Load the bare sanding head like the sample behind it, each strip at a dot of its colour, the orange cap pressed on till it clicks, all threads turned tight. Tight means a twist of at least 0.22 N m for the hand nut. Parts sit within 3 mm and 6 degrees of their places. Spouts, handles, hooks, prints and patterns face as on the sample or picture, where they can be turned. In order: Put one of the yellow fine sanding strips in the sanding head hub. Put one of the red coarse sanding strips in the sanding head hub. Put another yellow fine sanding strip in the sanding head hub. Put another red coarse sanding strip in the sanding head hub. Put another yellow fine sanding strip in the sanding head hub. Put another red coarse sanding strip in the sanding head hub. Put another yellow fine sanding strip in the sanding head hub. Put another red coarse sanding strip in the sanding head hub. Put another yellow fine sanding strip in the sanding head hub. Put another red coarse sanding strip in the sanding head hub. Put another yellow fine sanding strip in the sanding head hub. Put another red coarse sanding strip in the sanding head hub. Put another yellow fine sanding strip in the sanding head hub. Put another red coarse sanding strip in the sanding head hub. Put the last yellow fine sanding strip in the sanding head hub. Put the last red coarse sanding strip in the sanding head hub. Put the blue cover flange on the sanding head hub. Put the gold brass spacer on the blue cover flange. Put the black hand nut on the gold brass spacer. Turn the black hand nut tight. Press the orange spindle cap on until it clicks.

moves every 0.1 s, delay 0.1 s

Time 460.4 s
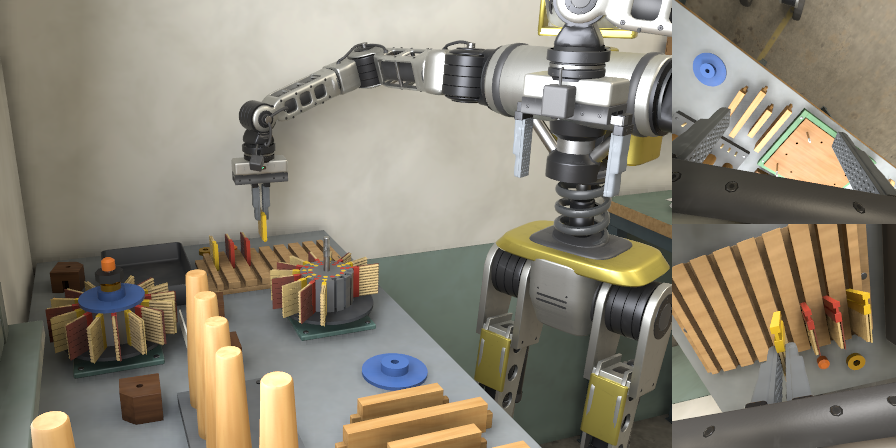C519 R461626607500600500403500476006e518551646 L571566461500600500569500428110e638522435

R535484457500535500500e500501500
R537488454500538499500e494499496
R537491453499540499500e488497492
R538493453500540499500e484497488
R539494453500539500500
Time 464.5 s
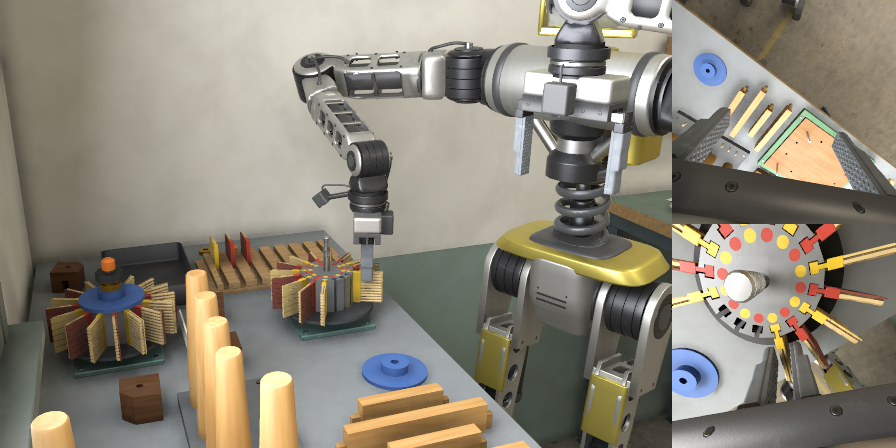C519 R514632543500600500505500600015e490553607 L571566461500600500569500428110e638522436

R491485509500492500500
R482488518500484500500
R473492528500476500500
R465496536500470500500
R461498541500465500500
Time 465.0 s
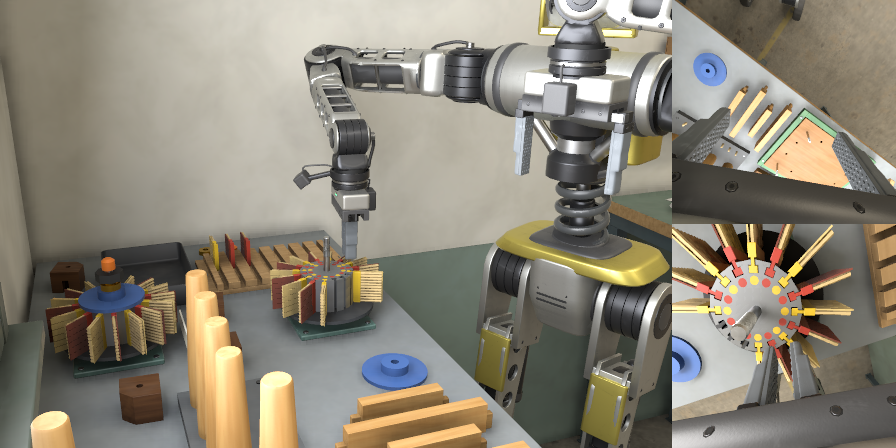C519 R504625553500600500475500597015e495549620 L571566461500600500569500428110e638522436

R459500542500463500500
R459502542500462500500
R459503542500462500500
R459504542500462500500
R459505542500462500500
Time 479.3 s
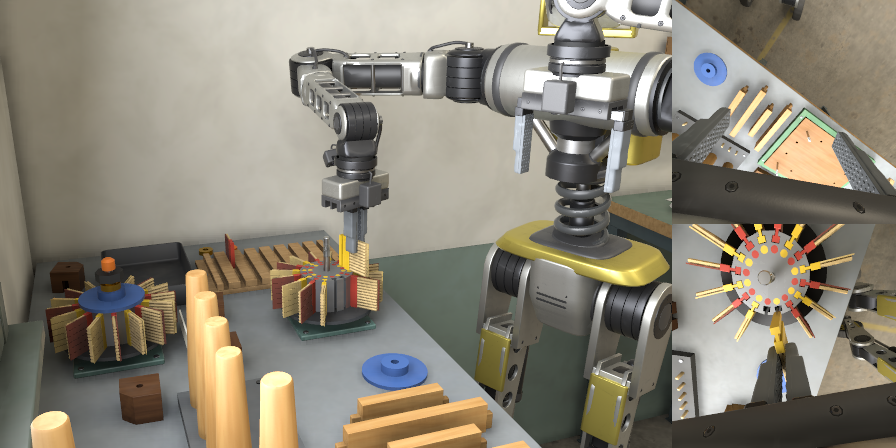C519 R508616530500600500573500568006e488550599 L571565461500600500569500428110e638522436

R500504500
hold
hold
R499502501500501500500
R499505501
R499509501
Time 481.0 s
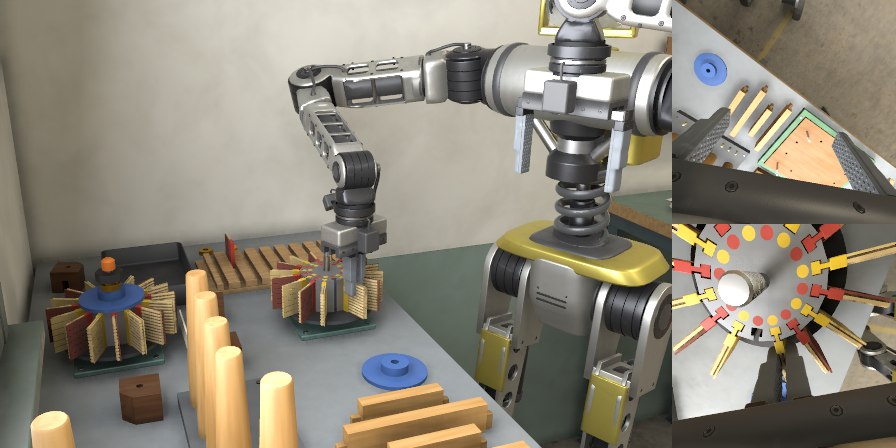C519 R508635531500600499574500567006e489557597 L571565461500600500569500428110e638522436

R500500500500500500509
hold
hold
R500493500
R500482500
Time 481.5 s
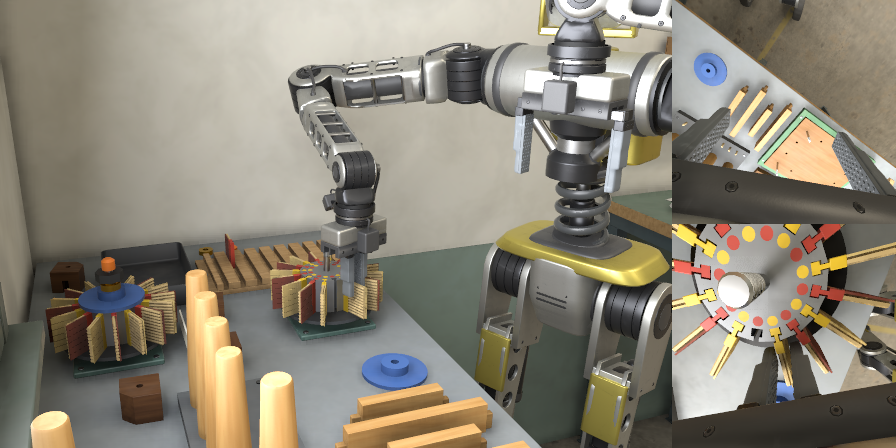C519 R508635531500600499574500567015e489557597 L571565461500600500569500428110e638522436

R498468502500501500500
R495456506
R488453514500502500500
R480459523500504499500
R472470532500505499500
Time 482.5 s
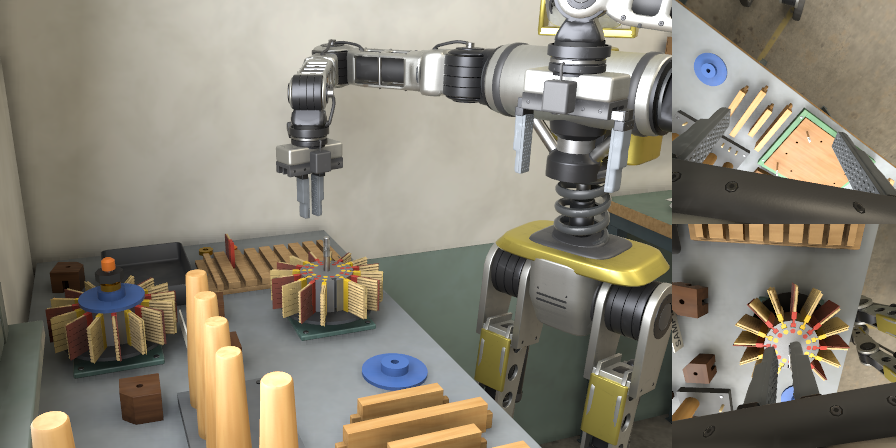C519 R487607555501600499582500557015e499548626 L571565461500600500569500428110e638522436

R462514543501506501500
R463516542501507500500
R463519542500507500500
R464521542500506501500
R464522541500506501500
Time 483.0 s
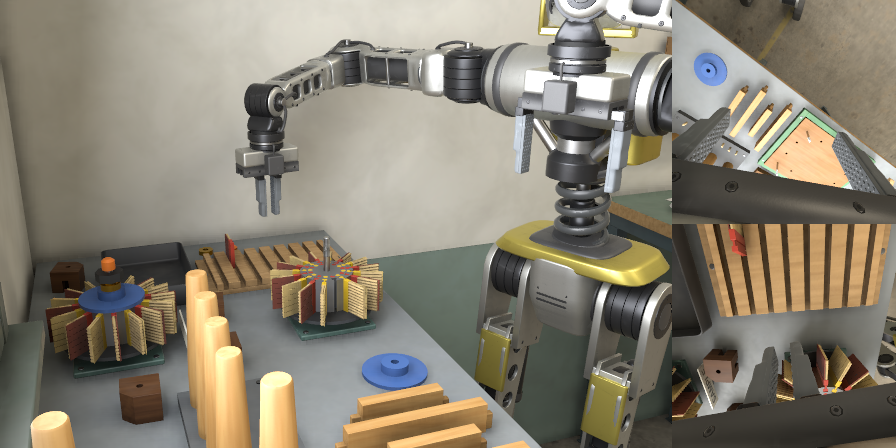C519 R465615578501600499589500546015e507549637 L571565461500600500569500428110e638522436

R464523540500506500500
R466525537501506500500
R469526535501505501500
R476523527500504501500
R485519517
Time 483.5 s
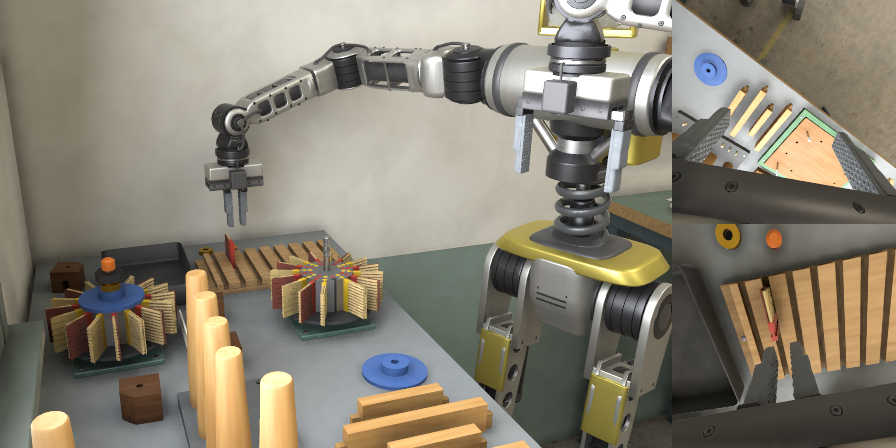C519 R446628600500600499593500536015e505550635 L571565461500600500569500428110e638522436

R492512507500501501500
R497505502
hold
hold
hold
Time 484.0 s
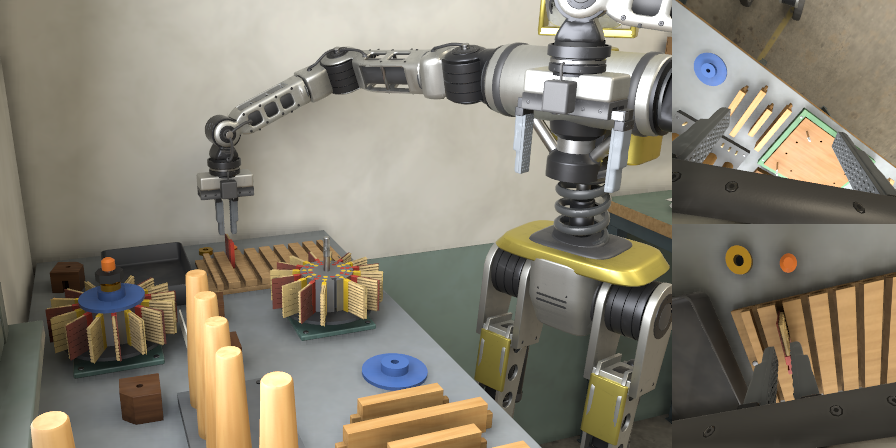C519 R442634605500600499594501534015e503551632 L571565461500600500569500428110e638522436

hold
R500502501500500499500
R501506501
R501512501
R500516501501500500500
R500514500
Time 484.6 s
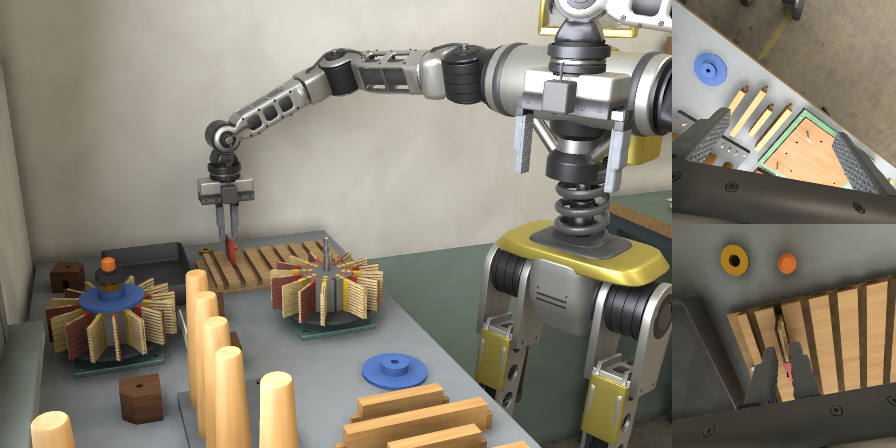C519 R442638605500600500594500534015e503552631 L571565461500600500569500428110e638522436

R501509499
hold
R500501500500501500485
hold
hold
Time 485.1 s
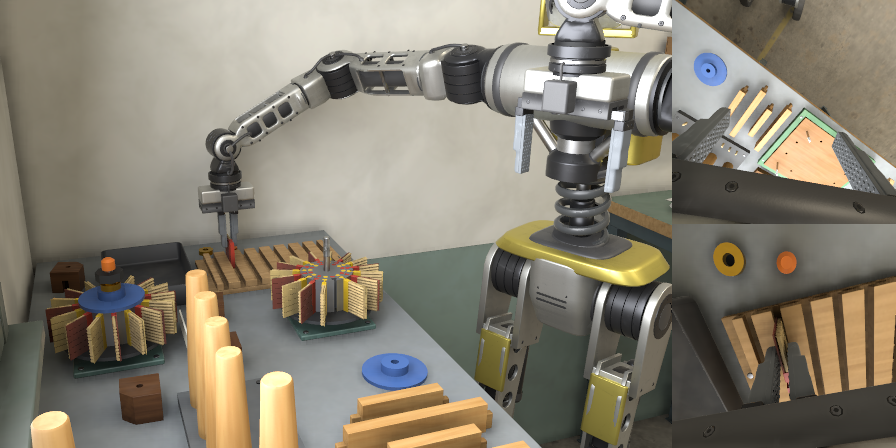C519 R442641605500600500594500533006e502553630 L571565461500600500569500428110e638522436

hold
R500498500
R500485500
R500472500500499500500
R501470498500498500500
R503473495500495500500
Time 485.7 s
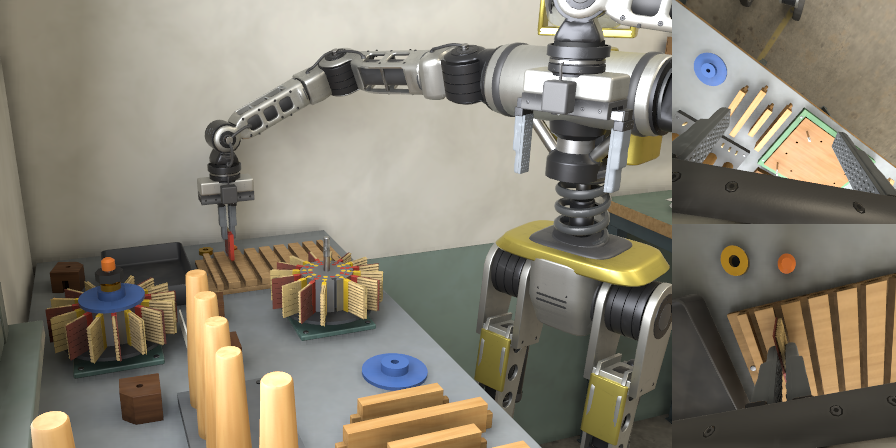C519 R442635605500600500594500534006e503552632 L571565461500600500569500428110e638522436

R510474487500485500500
R517473478500475499500
R521472471500467499500
R524473467500463500500
R526474465499461500500
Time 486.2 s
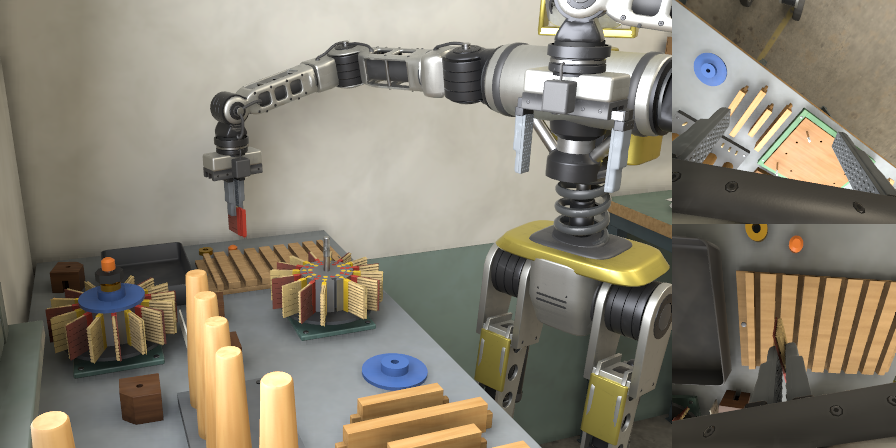C519 R449619596500600500576499565006e507549636 L571565461500600500569500428110e638522436

R526476466499460499500
R526478466500461499500
R526480465500461499500
R526482465500460500500
R526484465500460500500
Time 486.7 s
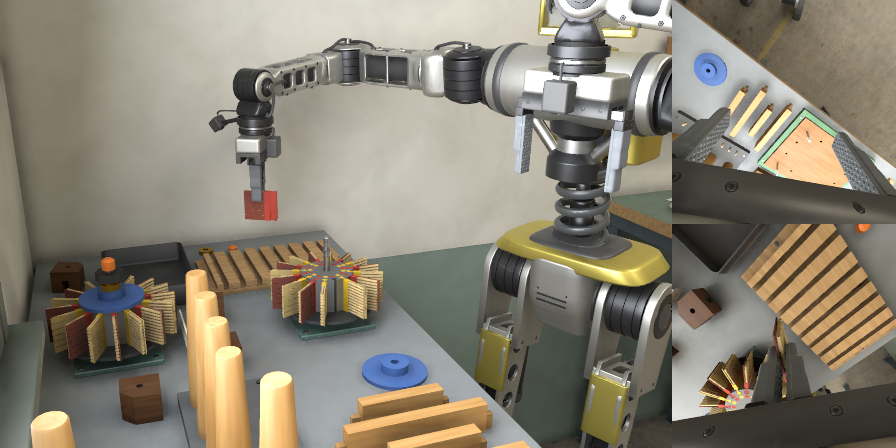C519 R464606577500600500510500599006e506548635 L571565461500600500569500428110e637522436

R525485465500461499500
R525486465500461499500
R526488465499461499500e486496481
R526491465499461500500
R526493465500461500500
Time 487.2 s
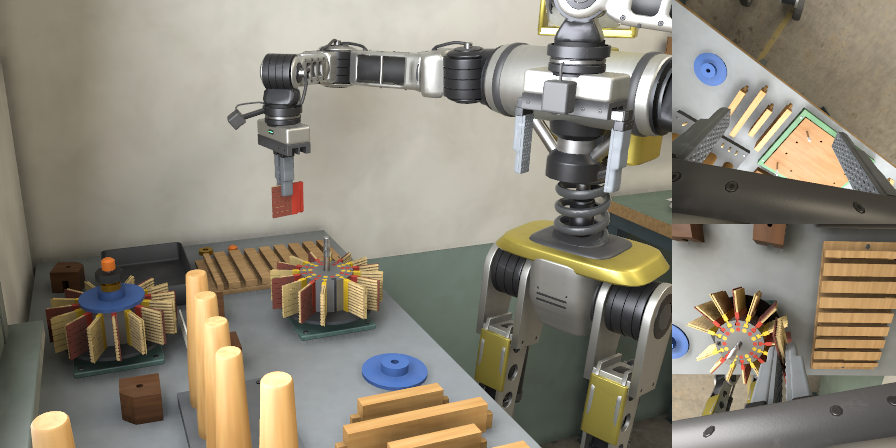C519 R478598558500600501438500579006e499548626 L571565461500600500569500428110e638522436

R526496466500460499500
R525500466500460499500
R525505465500461500500
R525514466499462500500
R524523468499464500500e491505469
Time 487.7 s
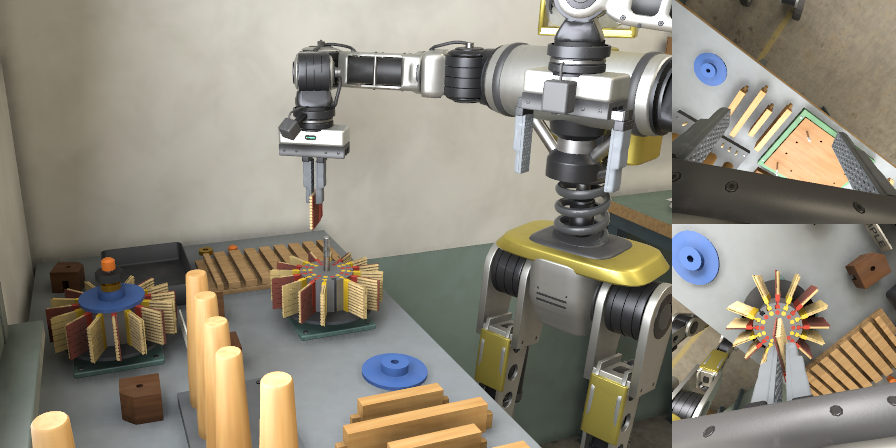C519 R493597539500600501401499514006e491548610 L571565461500600500569500428110e638521436

R519533475499471500500
R513539483500480500500
R507536491500490500500
R502528496499496500500
R500515500
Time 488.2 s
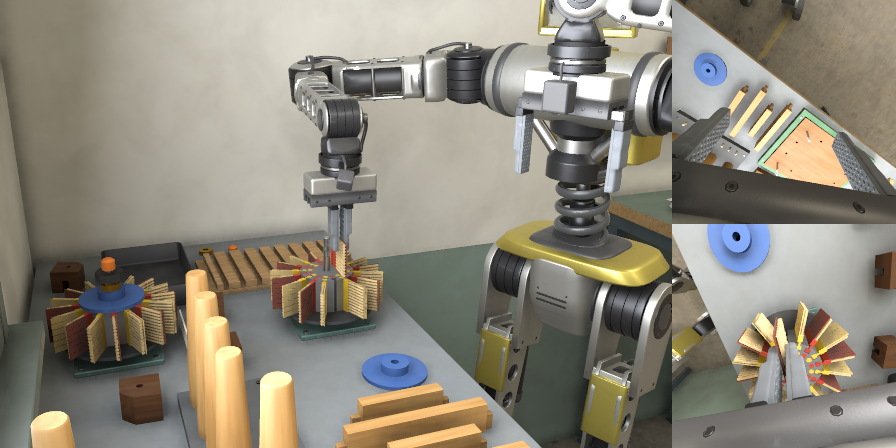C519 R502614527499600501406500467006e488554597 L571565461500600500569500428110e638522436

R500504501
hold
hold
R500502501501500499500
R500506501
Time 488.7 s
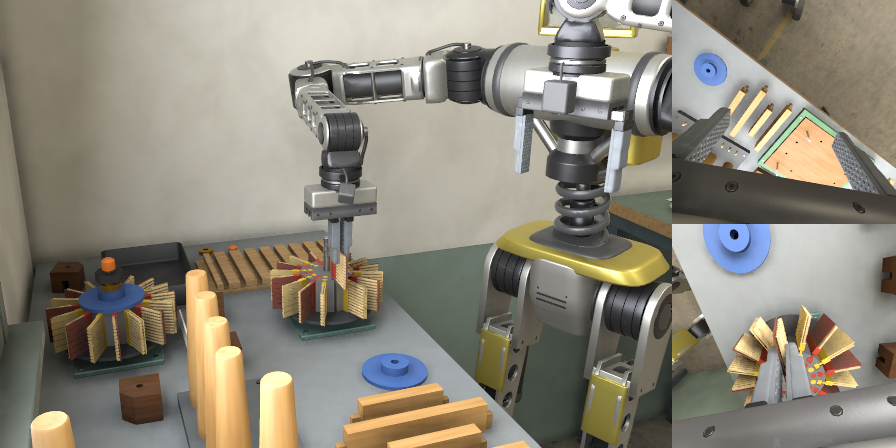C519 R502618527499600500406500466006e488556597 L571565461500600500569500428110e638522436

R500510501
R500513501
R500521501
R500526500
R500525501
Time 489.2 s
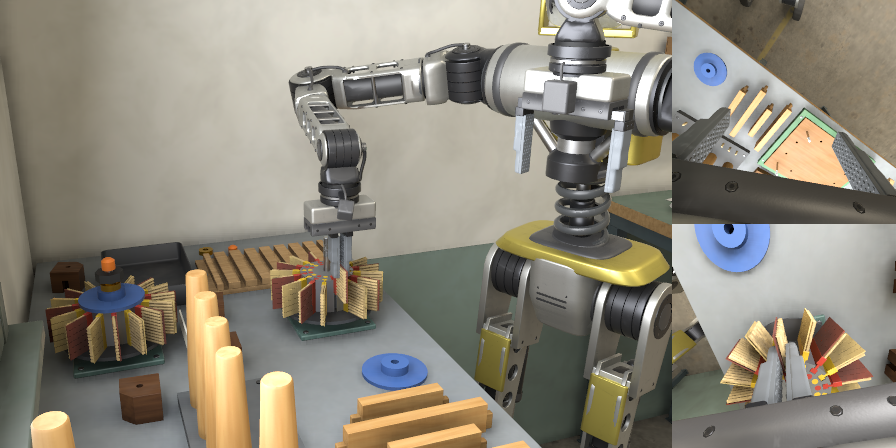C519 R502626527501600500406501466006e489558597 L571565461500600500569500428110e638522436

R500521501
R500514501
R500508500
R499504500
hold
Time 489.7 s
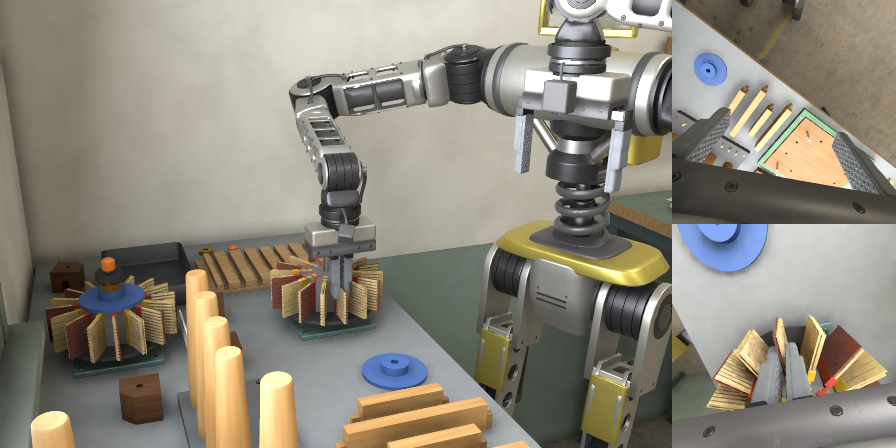C519 R502634527500600500406500466006e489562596 L571565461500600500569500428110e638522436

hold
R500500500
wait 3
R500500500500500500510
R500500500500500500509
hold
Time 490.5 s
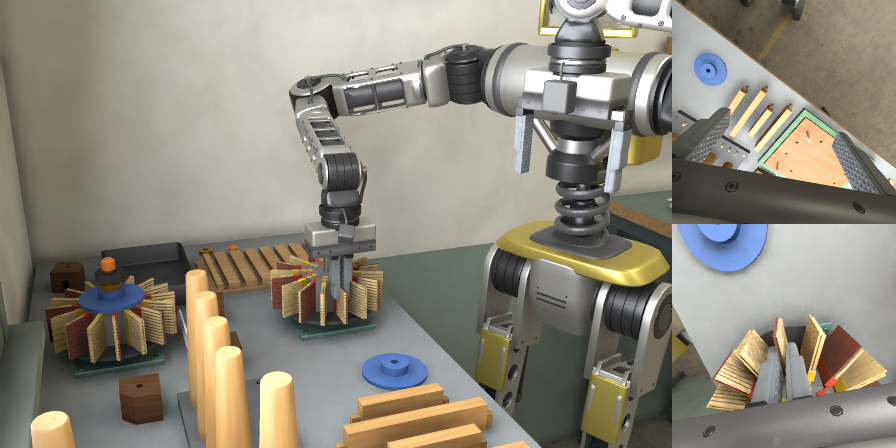C519 R502634527500600501406500466011e489562596 L571565461500600500569500428110e638522436

hold
hold
R500491500
R500481500500501500500
R503480495500504500500
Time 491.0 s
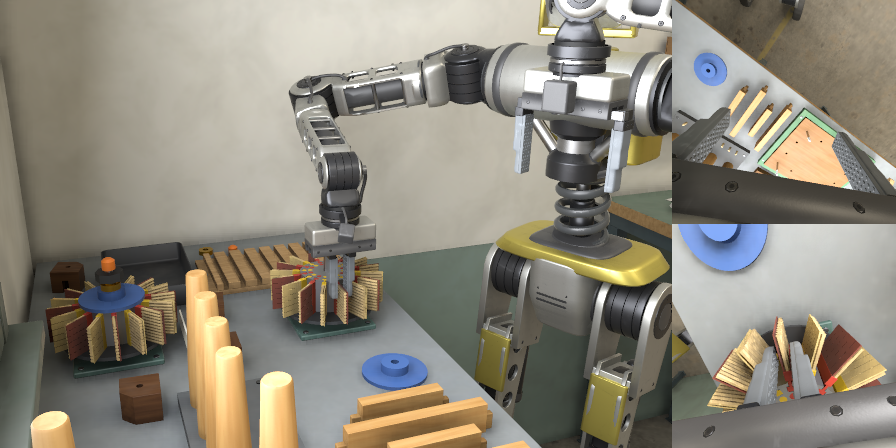C519 R502633527500600501406501466015e489562596 L571565461500600500569500428110e638522436

R509484488500508500500
R517490475500515500500
R525498463500522500522
R531508456500527500500
R532516454500529500540
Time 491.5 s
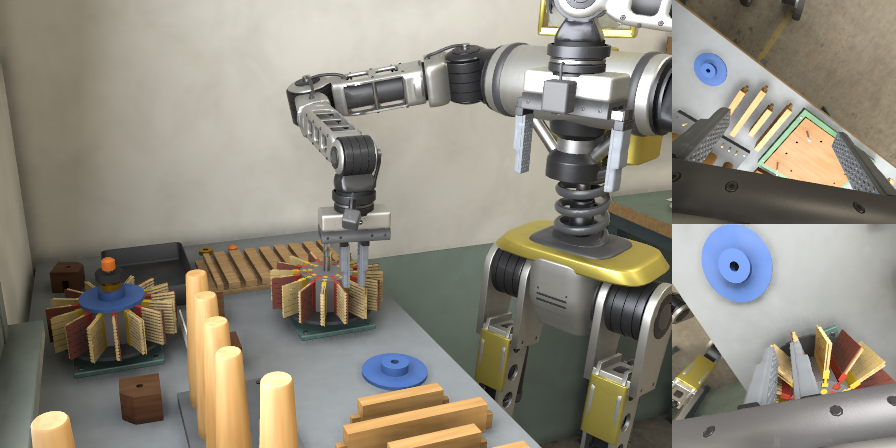C519 R509626517500600500401500488020e488562585 L571565461500600500569500428110e638522436

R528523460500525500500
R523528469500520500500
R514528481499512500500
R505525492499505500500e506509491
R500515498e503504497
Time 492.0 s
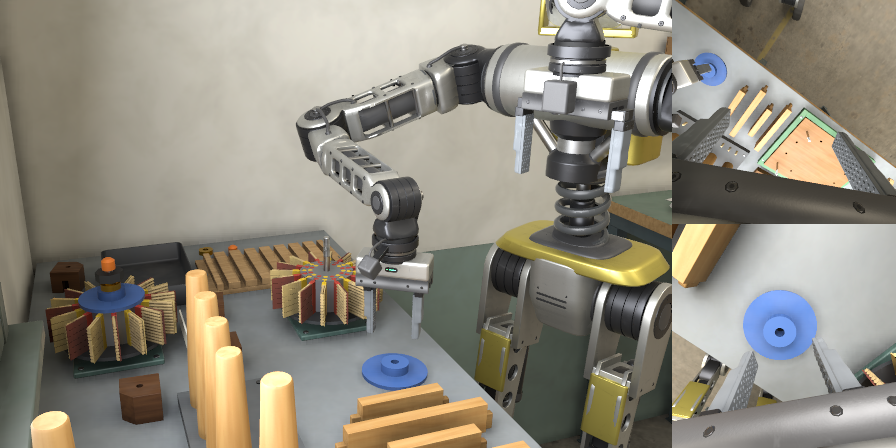C519 R523638497501600501404501529060e495572563 L571565461500600500569500428110e638521436

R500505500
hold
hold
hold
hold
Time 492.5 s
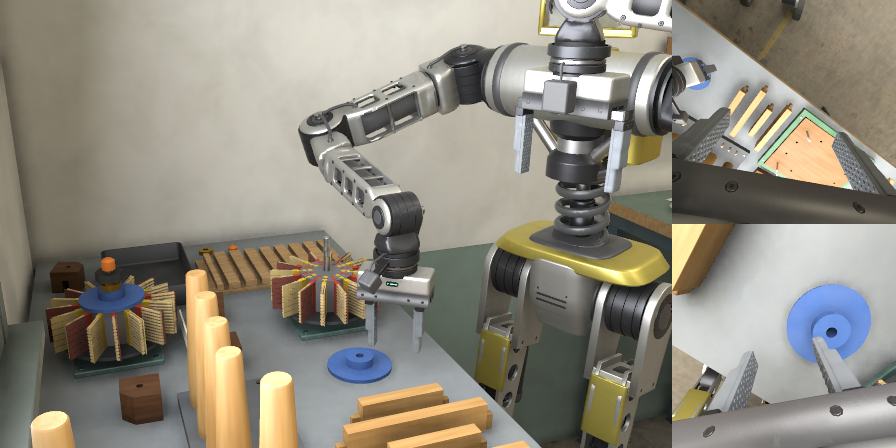C519 R524642497501600500405501530060e496573562 L571565461500600500569500428110e638522436

hold
hold
R490501503
R480503507
R474505509
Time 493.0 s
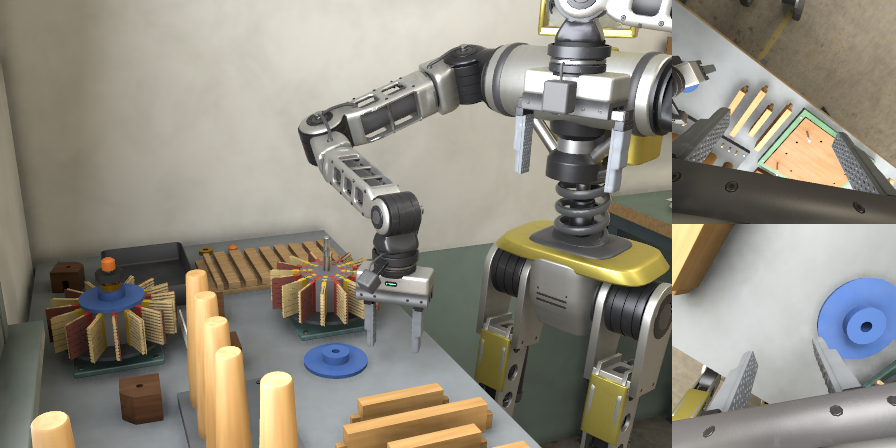C519 R522643498501600500405501530060e495573563 L571565461500600500569500428110e638522436

R472506509
R473506509
R475507509
R482511506500500501500
R490514503
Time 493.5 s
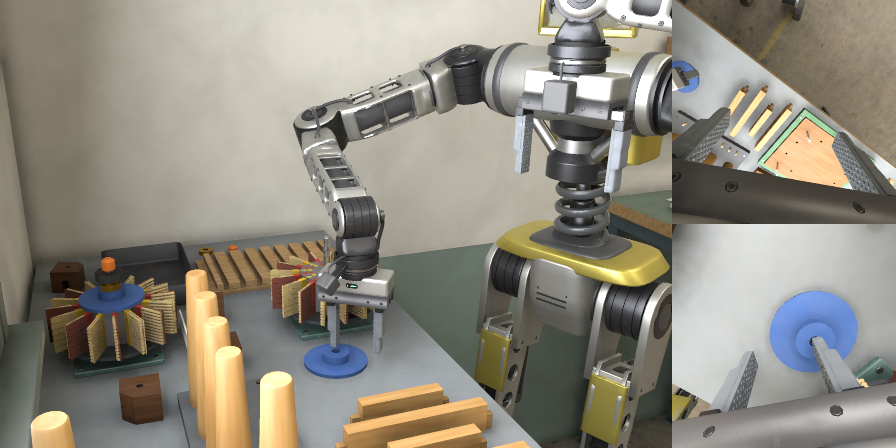C519 R507646502501600500405501530060e493572571 L571565461500600500569500428110e638522436

R497512501
R500510500
R500511501
R500511501500500499460
R500511501500500498460
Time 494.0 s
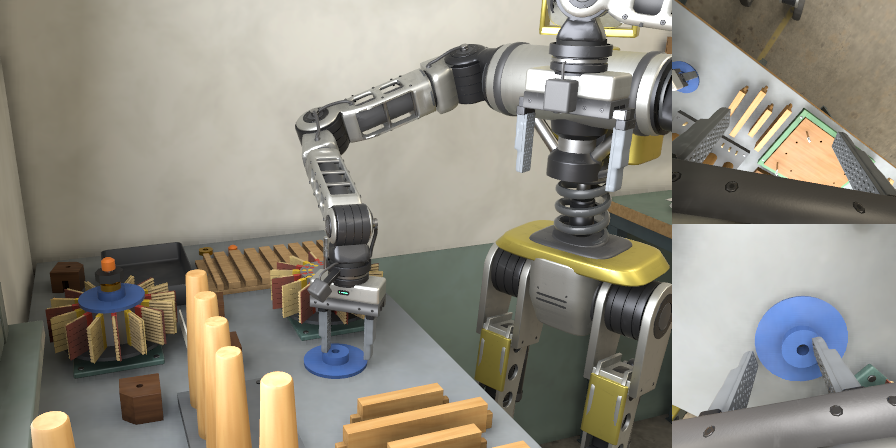C519 R505649503499600500405499530060e493573571 L571565461500600500569500428110e638521436

R502511502500500497460
R501511503500500498480
hold
hold
R499510504
R499500504
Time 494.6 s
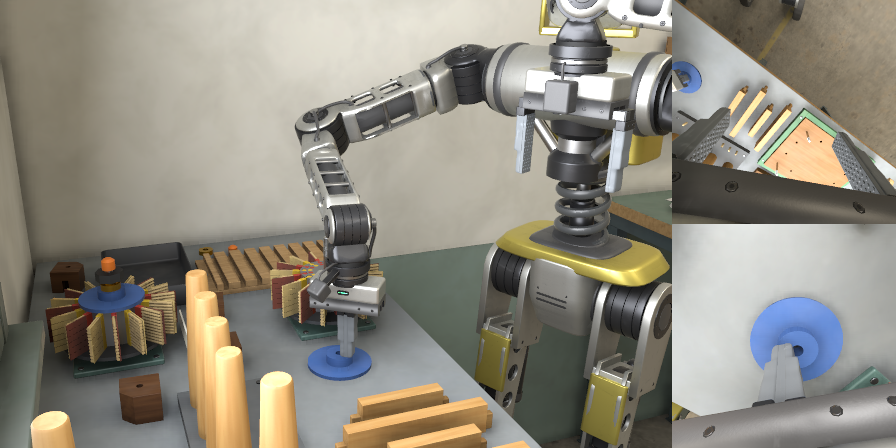C519 R505649502500600499405501530000e493574571 L571565461500600500569500428110e638522436

R499486504
R500464500500500500500
R500448500
R500445503500503500500
R499447507500507500500
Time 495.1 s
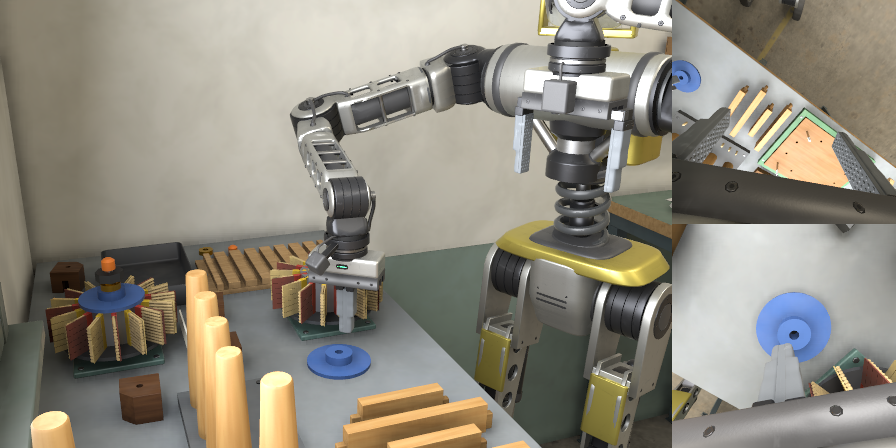C519 R505635503500600500405500530000e491568573 L571565461500600500569500428110e638522436

R497451516500515500500e493475517
R495457525501524500500
R493467532501531499500
R492476536500535499500
R492485539500537500500
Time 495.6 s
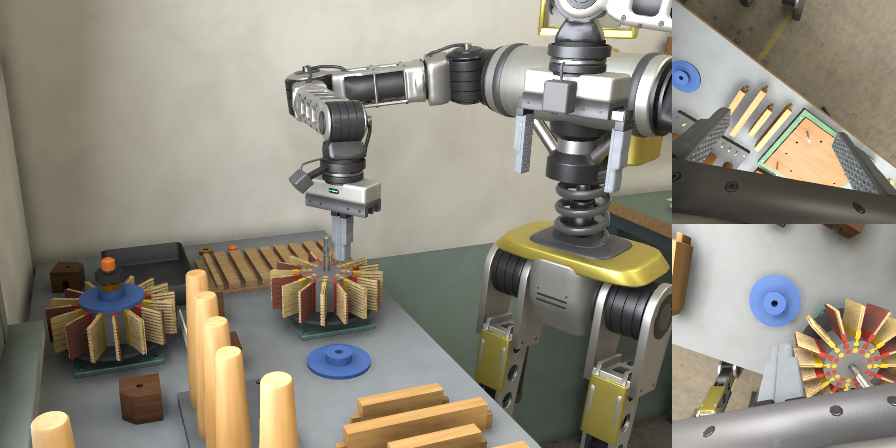C519 R503610514500600500421500562000e487556585 L571565461500600500569500428110e638522436

R492491539501537500500
R492496538501537500500
R492500537501536500500
R493505534500533500500
R494509529500528500500
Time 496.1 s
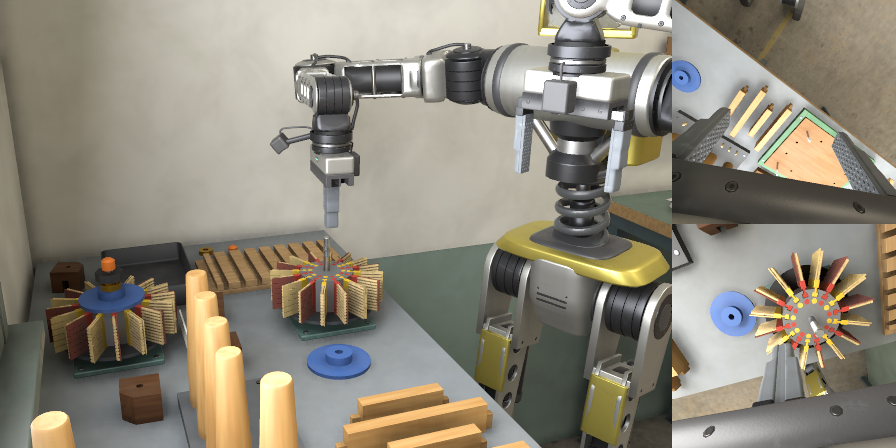C519 R498605535500600500480500598000e490554607 L571565461500600500569500428110e638522436

R496511519500519499500
R498511509500509500500
R499508503501503500500
hold
R500500500500500500500
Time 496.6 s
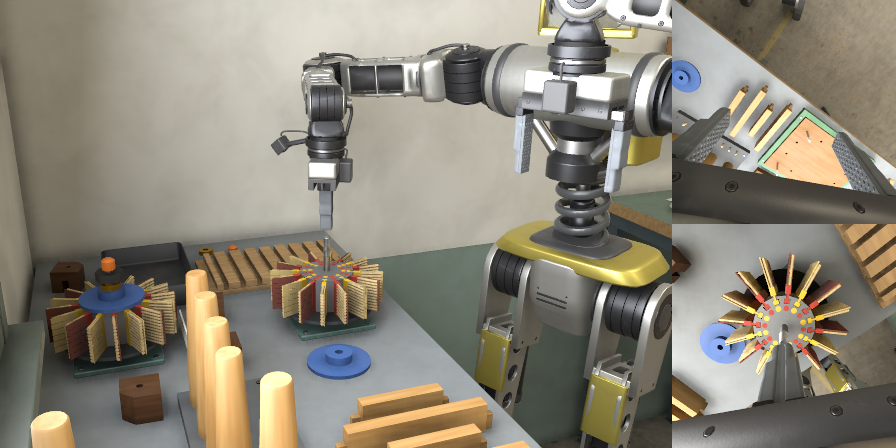C519 R496610544500600500511500599000e494554617 L571565461500600500569500428110e638522436

hold
R500499498500501500512
R501497491500505500500
R503496482500510500515
R504500468500518500500e489502467
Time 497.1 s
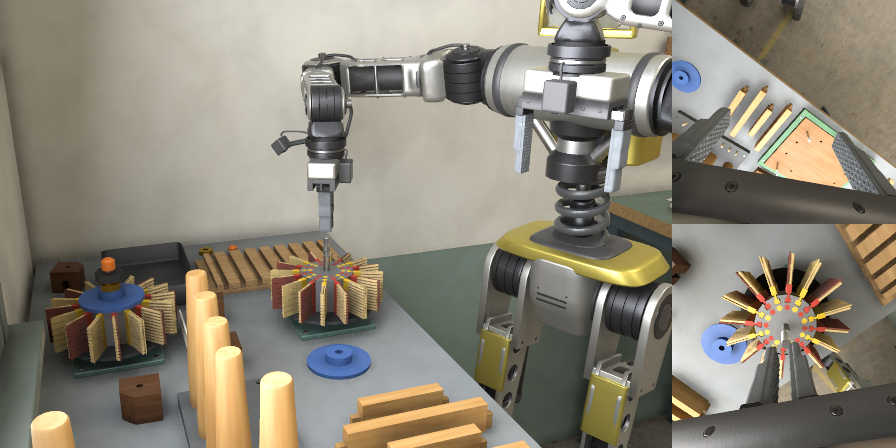C519 R496609543500600500514500599012e493554615 L571565461500600500569500428110e638522436

R506507456500525500512
R507515449500528500500
R507523448500529500512
R506533453500527501500
R505541460500524501512
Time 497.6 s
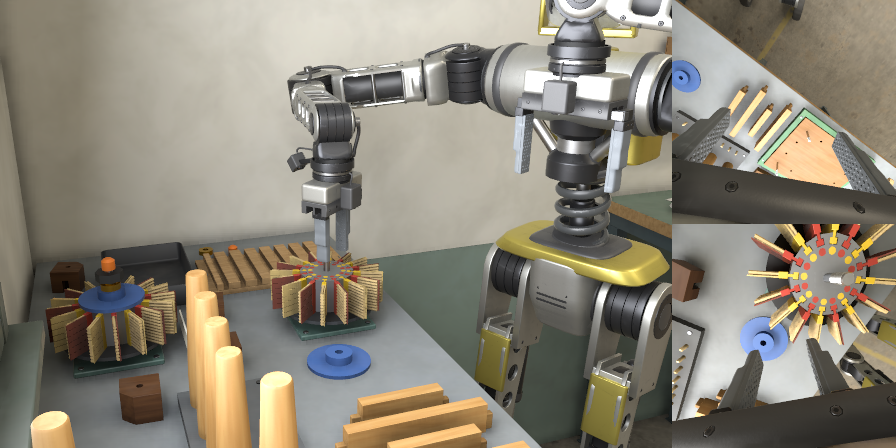C519 R500615519500600500556500583048e488559590 L571565461500600500569500428110e637521436

R504547471499518500500
R502549482499511500500
R501541492500505500500
R500529498
R500515500
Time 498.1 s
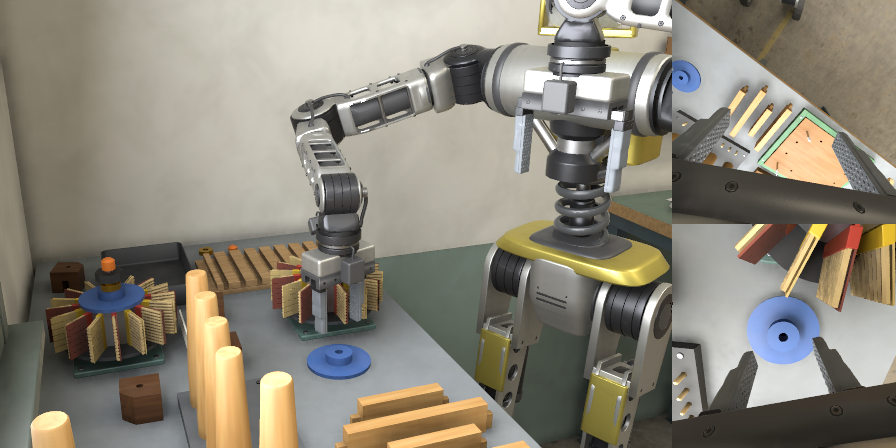C519 R502639505500600501578500563060e492571575 L571565461500600500569500428110e638521436

hold
hold
hold
R500508500499500500500
R500516499
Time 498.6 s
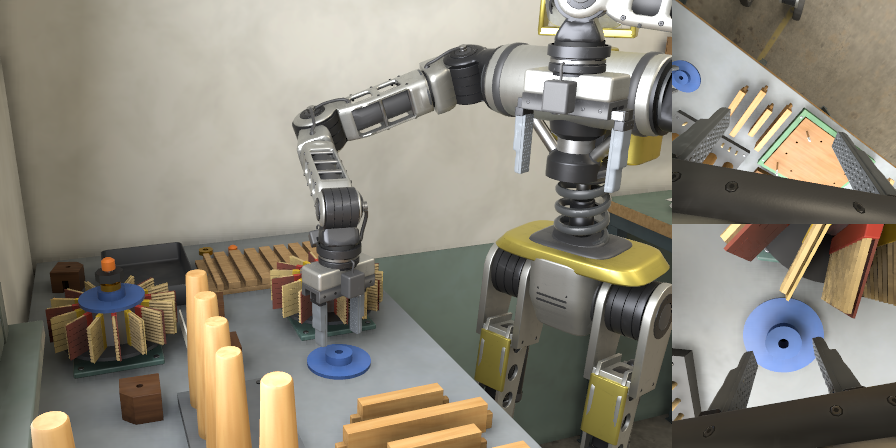C519 R502643505500600500578500563060e492573575 L571565461500600500569500428110e638522436

R500518499
R500516499e502503498
R500512500
R499506500
R500503501
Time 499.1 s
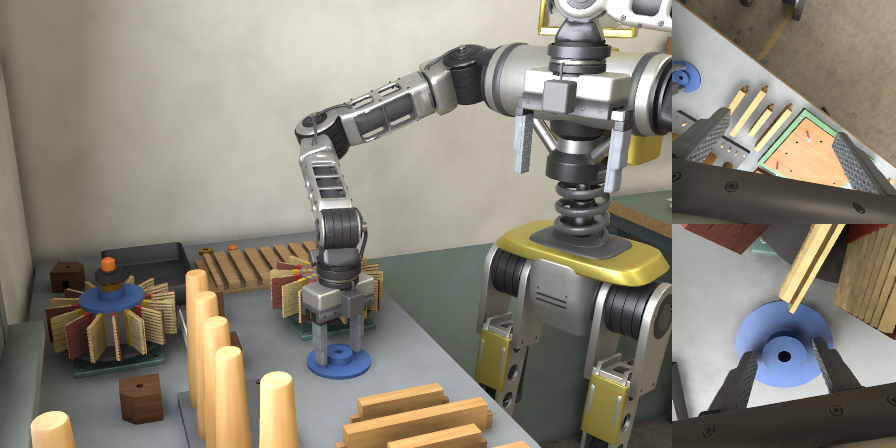C519 R502651504500600500578500563060e493576573 L571565461500600500569500428110e638522436

R500501500499500500460
R500500500499501500460
R500500500500501500460
R500500500500500500490
R500498500500500500490
